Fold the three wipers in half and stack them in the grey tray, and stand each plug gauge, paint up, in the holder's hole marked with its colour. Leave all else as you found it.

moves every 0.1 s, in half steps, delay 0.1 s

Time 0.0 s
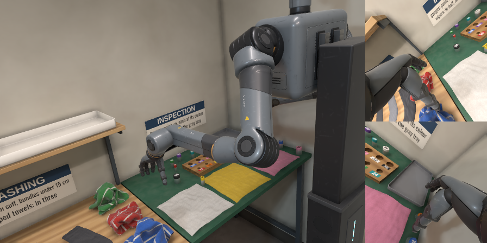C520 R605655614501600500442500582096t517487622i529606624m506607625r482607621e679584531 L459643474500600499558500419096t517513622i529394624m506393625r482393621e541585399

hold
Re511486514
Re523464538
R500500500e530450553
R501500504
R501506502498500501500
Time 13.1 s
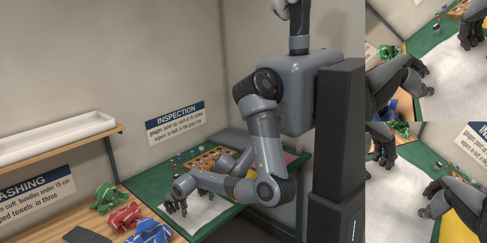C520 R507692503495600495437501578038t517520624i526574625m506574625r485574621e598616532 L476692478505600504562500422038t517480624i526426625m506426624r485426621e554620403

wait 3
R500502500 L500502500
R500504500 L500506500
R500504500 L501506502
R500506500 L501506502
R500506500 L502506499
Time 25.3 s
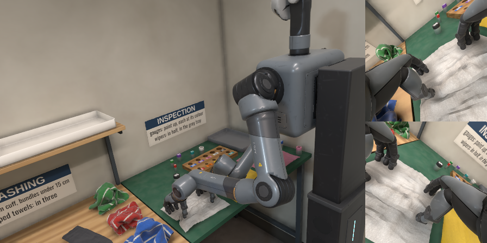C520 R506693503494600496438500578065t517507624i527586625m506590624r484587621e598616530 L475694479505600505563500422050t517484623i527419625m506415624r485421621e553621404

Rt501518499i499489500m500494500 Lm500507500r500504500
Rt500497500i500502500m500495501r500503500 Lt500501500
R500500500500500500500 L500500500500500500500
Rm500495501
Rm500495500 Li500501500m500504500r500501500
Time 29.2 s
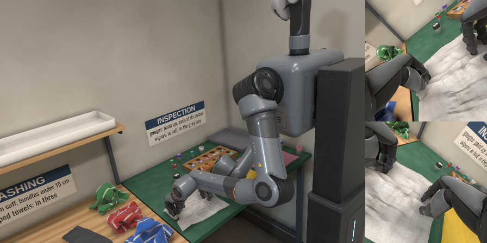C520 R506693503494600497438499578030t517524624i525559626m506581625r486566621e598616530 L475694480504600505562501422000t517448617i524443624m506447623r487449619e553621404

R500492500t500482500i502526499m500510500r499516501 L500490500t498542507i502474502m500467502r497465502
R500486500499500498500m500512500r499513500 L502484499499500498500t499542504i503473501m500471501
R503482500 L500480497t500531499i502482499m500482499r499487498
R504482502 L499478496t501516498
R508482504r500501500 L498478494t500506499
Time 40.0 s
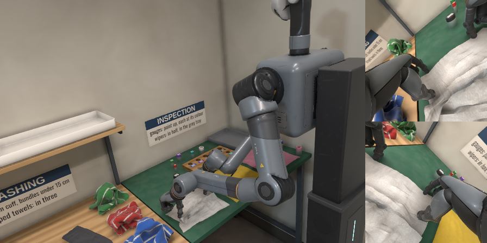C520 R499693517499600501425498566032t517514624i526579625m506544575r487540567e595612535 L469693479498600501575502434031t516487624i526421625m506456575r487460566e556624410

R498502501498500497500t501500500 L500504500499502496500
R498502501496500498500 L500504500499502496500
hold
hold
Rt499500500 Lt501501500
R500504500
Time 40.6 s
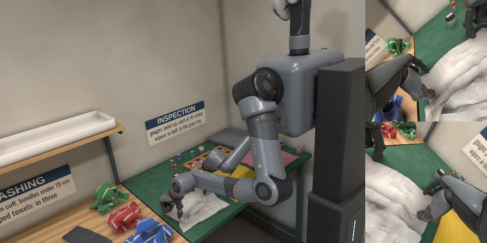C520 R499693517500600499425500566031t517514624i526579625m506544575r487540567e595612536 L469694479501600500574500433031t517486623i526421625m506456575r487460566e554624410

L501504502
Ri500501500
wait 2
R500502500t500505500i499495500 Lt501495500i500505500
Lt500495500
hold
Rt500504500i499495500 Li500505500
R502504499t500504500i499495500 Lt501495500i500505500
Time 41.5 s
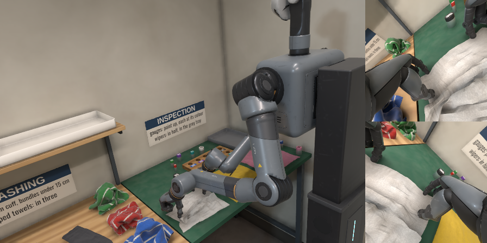C520 R499693517500600499425500566026t517518624i526577625m506544575r487540567e595612536 L469694479501600500575500433028t516486623i526425625m506456575r487460566e554624410

Rt500504500 Lt501499500i500505500
Rt500504500i500499500 Lt501500500i500505500
Rt500504500 Li500505500
Rt500504500 L500502500i500506500
R500504500t500504500 Li500506500
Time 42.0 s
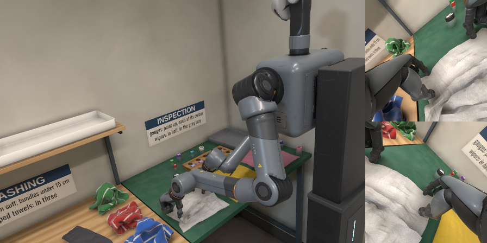C520 R499693517500600500425500566021t517524624i526577625m506544575r487540567e595612536 L469694479500600500575500433027t516487623i526430625m506456575r487460566e554624410

R500502500t500504500 L500504500i500507500
Rt500504500 Li500507499
Rt500504500 Li499508499
Rt500504500 Li499508499
R500504500t500504500
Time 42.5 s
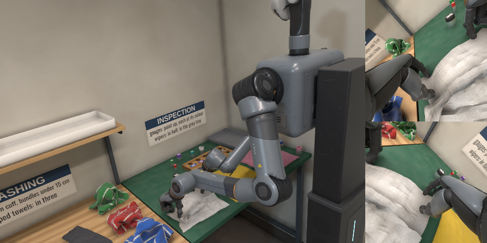C520 R499693517500600499425500566015t517530624i526577625m506544575r487540567e595612536 L469694479500600501575500433022t516486623i525439625m506456575r487460566e554624410

Rt500504500 Li499505500
Rt500504500 Li499505500
R502502499t500504500 Li499506500
Rt500505500 L500504497i499507499
Li499508498
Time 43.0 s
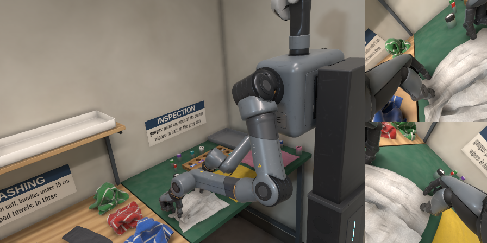C520 R499693517500600499425500566009t517535624i526577625m506544575r487540567e595612536 L469693480500600501575500433019t517486624i524445626m506456575r487460566e554624410

R500504500t500505500 Lt500495500i499505499
Rt500505500 Lt500491499i499507497m500500499r500500499
Rt500505500 Lt500488499i499508497m500500497r500500497
R500502500t500506500 Li499508497
Rt500504499i500497499 Lt501491499m500500497r500500497
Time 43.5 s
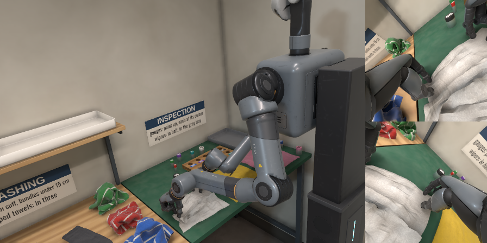C520 R499693517500600499425500566004t517541624i526577625m506544575r487540567e595612536 L469694479501600500575500433008t516480623i523455623m506456573r487460565e554624410

Rt501507497i500492499m500500499r500500499 Lt501493499i500504498m500500497r500500497
R500504500t501508496i499489498m500500497r500500497 Lm500500497
Lt501494499i500504498m500500497r500500497
Rt500503499m500500497r500500497 Lm500500497r500500497
Ri500497500m500500497r500500497 Lm500500497
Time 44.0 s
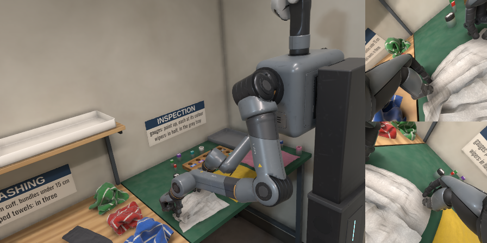C520 R499693517500600499425500566000t518551621i526569624m506544572r487540564e595612536 L469694479501600500575500433003t517476623i523456622m506456569r487460560e554624410

R500500500t499495503i500499501m500500503r500500503 L500500500t501494500m500500497r500499498
Rt499496502 Lm500500497r500499498
Ri500498501
Rt500499501i500497501 Li500504498m500499498r500499499
Ri500496500
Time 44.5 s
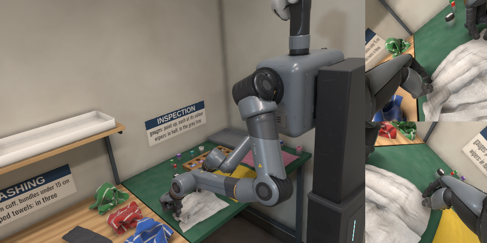C520 R499693517500600499425501566000t517547623i525567625m506544574r487540566e595612536 L469694479501600500575500433001t517474623i523457622m506456564r487459557e554624409

Ri499494500 L498502501r500499499
Rt500494500i499491499
R500500500501500502500t500487500i499489499
R502498499503500500500t500490499i499488498
R500494500t500488499i500499499
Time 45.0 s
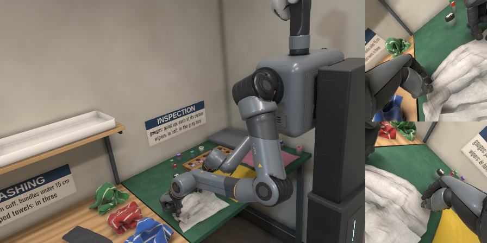C520 R499693517499600500425499566000t517539624i524558625m506544575r487540566e595612536 L469694479501600500575500433001t517474623i523457622m506455563r486457556e554624410

R498492501t500487500i501511500
R500494500t500483500i502519501
R505496496t500482500i502521501
R506498495t500487500
R505500496
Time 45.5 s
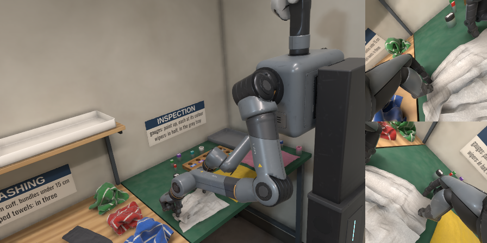C520 R500691516500600501425499566026t517517624i526575625m506544575r487540566e595612536 L469694479501600500575500433001t517474623i523457622m506455563r486457556e554624410

R505502496
R505502496
R505500496
R505500496
R504500495
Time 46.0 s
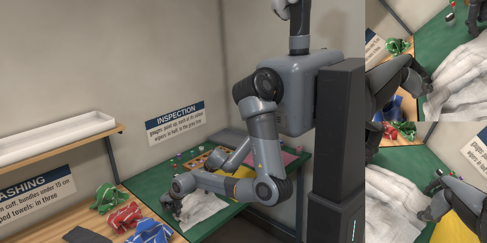C520 R501692515500600501425499566033t517512624i527580625m506544575r487540566e596613537 L469694479501600500575500433001t517474623i523457622m506455563r486457556e554624409

R504500495
R503500498
R501502502
R500504500
R499506498
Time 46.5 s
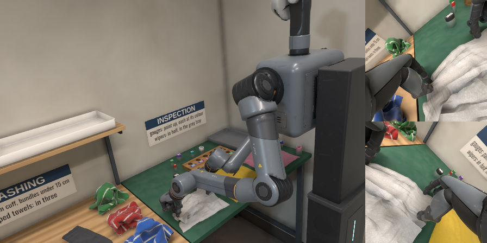C520 R502692515500600501425499566033t517512624i527580625m506544575r487540566e597613537 L469694479501600500575500433001t517474623i523457622m506455563r486457556e554624409

hold
R498504501
hold
Lt500495499
R500500500
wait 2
R500502500
R500506500
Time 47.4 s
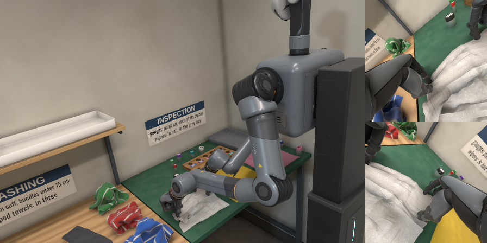C520 R502693515500600501425499566033t517512624i527580625m506544575r487540566e597613536 L469694479501600500575500433001t517474623i523457622m506455563r486457556e554624410

R500506500
R500506500
R500508500
Ri500501500
hold
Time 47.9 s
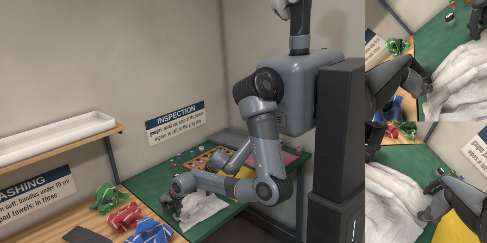C520 R502693514499600501425499566033t517512624i527580625m506544575r487540566e597613536 L469694479501600500575500433001t517474623i523457622m506455563r486457556e554624410

R500506500
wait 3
R500506500500500500500t500505500i499495500
hold
R500506500501500502500
Ri500495500
R501506502t501500500i499495500
Ri499494500
Ri499494500
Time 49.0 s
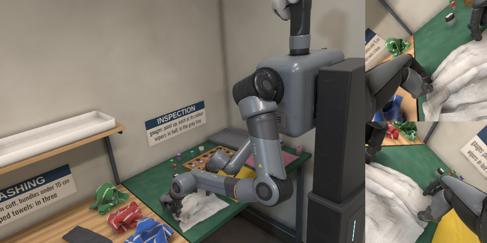C520 R502693514499600501425498566030t516513624i526575625m506544575r487540566e597613536 L469694479501600500575500433001t517473623i523457622m506455563r486457556e554624410

R501504502i499493500
Ri499493499
R501506502i499492499
Ri499492499
hold
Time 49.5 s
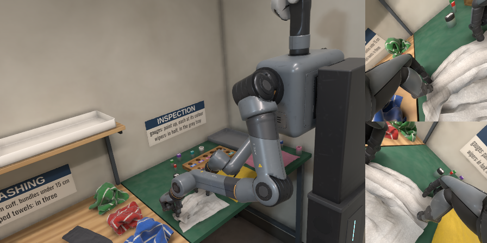C520 R502693514498600501425498566028t516512624i525569625m506544575r487540566e597613536 L469694479501600500575500433001t517473623i523457622m506455563r486457556e554624410

Ri500494500
Ri500494500
Ri500494500
Rt501504500i500496499
Rt501509499i500491497m500500499r500500499
R504508499t501513499i499487496m500500497r500500497
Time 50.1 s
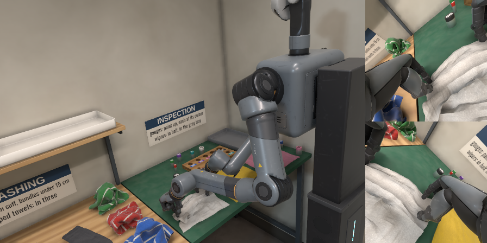C520 R501693515498600501425497566024t517514624i525563626m506544575r487540566e597613536 L469694479501600500575500433001t517474623i523457622m506455563r486457556e554624410

hold
R500506503t501510499m500500497r500500497
R498504504t501510499i500497499m500500497r500500497
R498502501500500500500t500500501i500503503m500500503r500500503
Rt500497501i500503503
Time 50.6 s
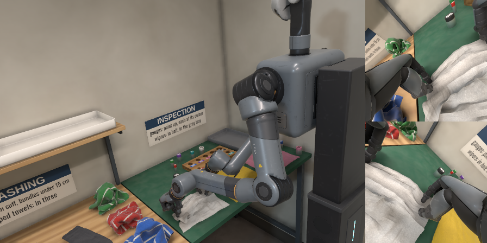C520 R502693514499600501425498566008t517523623i524550622m506544570r487540562e597614536 L469694479501600500575500433001t517473623i523457622m506455563r486457556e554624410

Ri500501502
Ri499496500
Rt500497500i500495499m500500501
Rt500512500i500504500
R500498500499500498500t500514500i501511500
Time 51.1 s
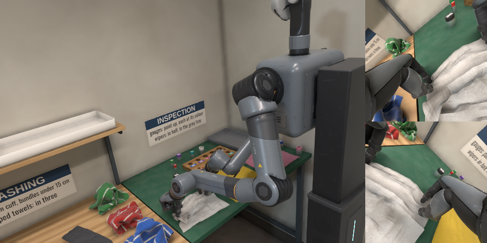C520 R502693514499600501425498566009t517522624i524549624m506544575r487540566e597614536 L469694479501600500575500433001t517474623i523457622m506455563r486457556e554624410

R500492500496500495500i501513501
R498490501t500500499i501514500
R498490501t500487500i501514500
R500494500t500480500i501517500
R502496499t500481500i501515500
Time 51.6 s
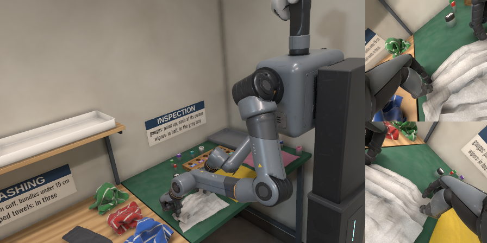C520 R502691514501600499425501566014t517526624i526569625m506544575r487540566e597613537 L469694479501600500575500433001t517474623i523457622m506455563r486457556e554624410

hold
R502500499
hold
R502500499
R502500499
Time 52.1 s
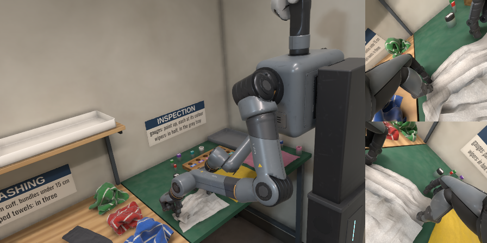C520 R502691514501600499425501566036t516511623i527582625m506544575r487540566e597613537 L469694479501600500575500433001t517474623i523457622m506455563r486457556e554624410

R502500499
R502502499
R502502499
R502500499
hold
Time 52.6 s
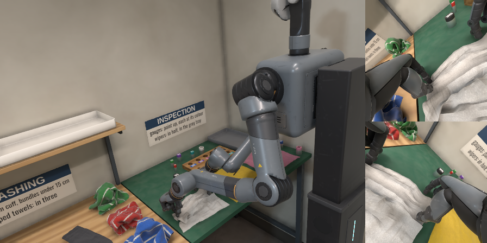C520 R503691513501600499425501566036t516511623i527582625m506544575r487540566e598613537 L469694479501600500575500433001t517474623i523457622m506455563r486457556e554624410

R500502500
hold
hold
hold
R494502502
R490502503500502500500
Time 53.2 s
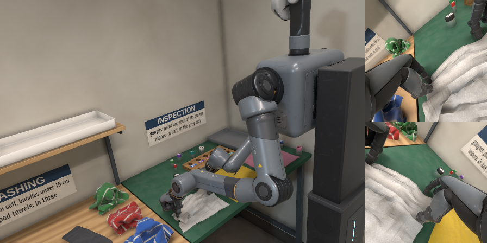C520 R503691513501600499425501566036t516511623i527582625m506544575r487540566e598613537 L469694479501600500575500433001t517473623i523457622m506455563r486457556e554624410

R491504502
R498506501
R500506500
R500506500
hold
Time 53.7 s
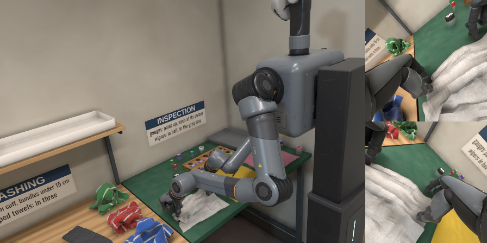C520 R502692514501600499425501567036t516511623i527582625m506544575r487540566e597613535 L469694479501600500575500433001t517473623i523457622m506455563r486457556e554624410

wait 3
R500502500
R500504500
R500506500
hold
R500504500
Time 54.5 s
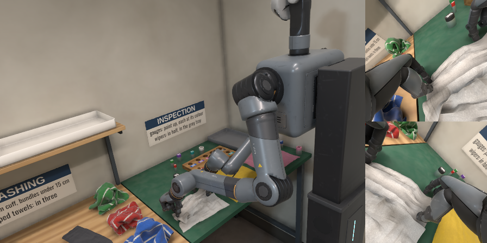C520 R502693514500600499425501567036t516511623i527581625m506544575r487540566e597614535 L469694479501600500575500433001t517473623i523457622m506455563r486457556e554624410

hold
Ri500501500
hold
hold
Rt501500500
R498504501
Ri500501501
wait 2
R500504500502500499500i500502500
hold
R500504500500500500500i500503500
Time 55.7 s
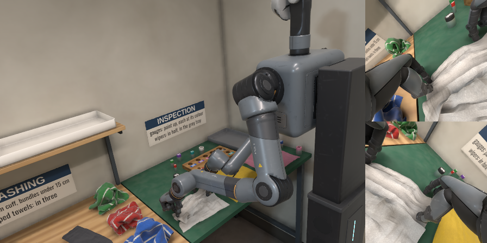C520 R502693514500600500425500567036t517510623i527581625m506544575r487540566e597614534 L469694479501600500575500433001t517473623i523457622m506455563r486457556e554624410

hold
R500502500
hold
Rt499500501
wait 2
Rt500499500i500499500
Rt500502500i499496500
hold
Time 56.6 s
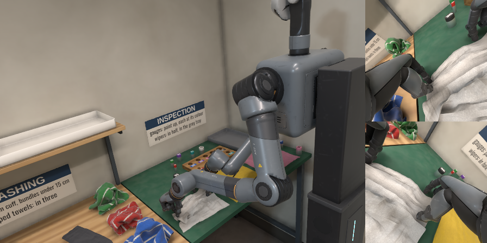C520 R502693513500600500425500567036t516511624i527583625m506544575r487540566e597614535 L469694479501600500575500433001t517473623i523457622m506455563r486457556e554624410

Ri499496500
R500502503i499495499
Rt500502499
Ri499495500
R500504503t500503499i499496500
Rt500505500i499496500
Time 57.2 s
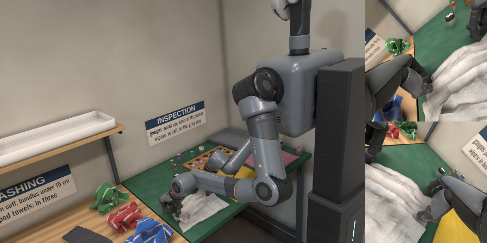C520 R502693514500600500425500567032t517512624i526576625m506544575r487540566e597614535 L469694479501600500575500433001t517473623i523457622m506455563r486457556e554624410

Rt500505500i499495500
Rt500505500
Rt500505500i499495500
Rt500505500i499494500
Rt500505500i499494500
